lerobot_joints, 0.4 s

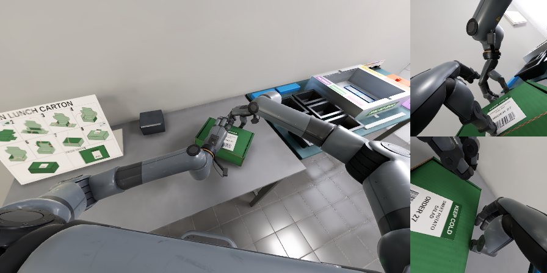R joints 58 42 -65 79 82 -45 -18, 660 -75 878, 1 -1 -100, 51 86 0, 32, tips 17 23 124, 26 71 125, 6 71 125, -15 72 121. L joints 22 39 -54 119 139 48 -99, 546 -20 936, 73 -25 -63, -60 20 -77, 96, tips 17 11 122, 29 -103 125, 6 -105 124, -18 -105 121. Torso joints 697. Base. Head 8 52. Camera 123 11 1445, 61 9 -79, 14 -99 0
{"right_j1.pos": 57.9, "right_j2.pos": 41.6, "right_j3.pos": -65.4, "right_j4.pos": 78.6, "right_j5.pos": 81.9, "right_j6.pos": -44.6, "right_j7.pos": -18.3, "right_grip.pos": 33, "right_thumb_x.pos": 16.7, "right_thumb_y.pos": 22.6, "right_thumb_z.pos": 123.8, "right_index_x.pos": 25.7, "right_index_y.pos": 70.9, "right_index_z.pos": 124.6, "right_middle_x.pos": 5.6, "right_middle_y.pos": 71.1, "right_middle_z.pos": 124.8, "right_ring_x.pos": -14.8, "right_ring_y.pos": 71.6, "right_ring_z.pos": 120.7, "left_j1.pos": 22.1, "left_j2.pos": 39.0, "left_j3.pos": -54.3, "left_j4.pos": 119.0, "left_j5.pos": 138.6, "left_j6.pos": 48.3, "left_j7.pos": -99.4, "left_grip.pos": 100, "left_thumb_x.pos": 17.2, "left_thumb_y.pos": 11.0, "left_thumb_z.pos": 122.2, "left_index_x.pos": 28.7, "left_index_y.pos": -102.8, "left_index_z.pos": 124.6, "left_middle_x.pos": 5.6, "left_middle_y.pos": -104.9, "left_middle_z.pos": 124.4, "left_ring_x.pos": -17.8, "left_ring_y.pos": -104.8, "left_ring_z.pos": 121.3, "t1.pos": 697.2, "forward.pos": 0.0, "left.pos": 0.0, "turn_left.pos": 0.0, "pan.pos": 8.1, "tilt.pos": 52.1}

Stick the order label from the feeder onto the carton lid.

{"right_j1.pos": 57.9, "right_j2.pos": 41.5, "right_j3.pos": -65.4, "right_j4.pos": 78.3, "right_j5.pos": 82.0, "right_j6.pos": -44.7, "right_j7.pos": -18.4, "right_grip.pos": 34, "right_thumb_x.pos": 16.7, "right_thumb_y.pos": 22.6, "right_thumb_z.pos": 122.8, "right_index_x.pos": 25.6, "right_index_y.pos": 70.8, "right_index_z.pos": 125.2, "right_middle_x.pos": 5.6, "right_middle_y.pos": 70.6, "right_middle_z.pos": 124.3, "right_ring_x.pos": -15.3, "right_ring_y.pos": 72.3, "right_ring_z.pos": 120.7, "left_j1.pos": 21.8, "left_j2.pos": 38.7, "left_j3.pos": -54.4, "left_j4.pos": 118.1, "left_j5.pos": 137.3, "left_j6.pos": 47.8, "left_j7.pos": -98.6, "left_grip.pos": 100, "left_thumb_x.pos": 16.3, "left_thumb_y.pos": 10.6, "left_thumb_z.pos": 121.9, "left_index_x.pos": 28.6, "left_index_y.pos": -104.7, "left_index_z.pos": 123.7, "left_middle_x.pos": 5.6, "left_middle_y.pos": -105.1, "left_middle_z.pos": 124.3, "left_ring_x.pos": -17.4, "left_ring_y.pos": -104.8, "left_ring_z.pos": 121.4, "t1.pos": 696.8, "forward.pos": 0.1, "left.pos": 0.0, "turn_left.pos": 0.0, "pan.pos": 8.1, "tilt.pos": 52.1}
